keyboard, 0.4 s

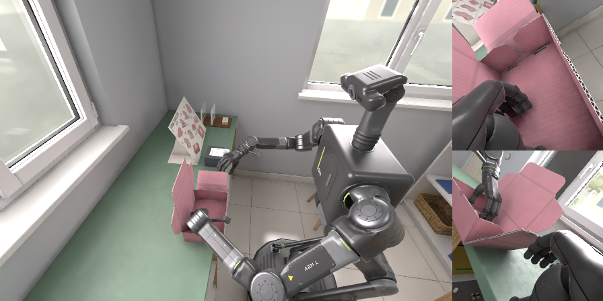R 25 802 845, -43 82 -37, -63 -57 -53, 59, tips 15 9 125, 21 83 126, 4 84 126, -13 84 122, -27 82 111. L -71 854 542, 0 100 1, 12 1 -99, 58, tips 16 -10 124, 22 -82 125, 4 -83 125, -12 -83 122, -28 -85 109. Base. Camera 1611, 2 61 79, 100 -3 0

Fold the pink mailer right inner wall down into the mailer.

R> a4 f30 s15 k2 q3 j2 x2 thumb 0 1 0 index 1 -1 0 middle 0 -1 0 little 1 -2 1 L> d1 f1 s1 x1 index -1 0 0
